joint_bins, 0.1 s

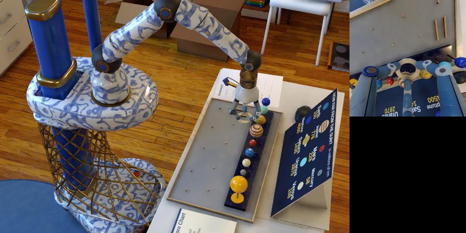R joints -8 38 -4 88 4 53 -38, 600 43 145, 0 1 -100, 77 64 0, 41, tips 0 -26 146, 25 13 146, -27 15 146. Torso joints 517. Camera 782 -1259 1378, -24 68 -69, 95 31 -3

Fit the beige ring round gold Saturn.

126 136 130 113 125 135 123 47 128 128 128 128 128 128 128 128 128 128
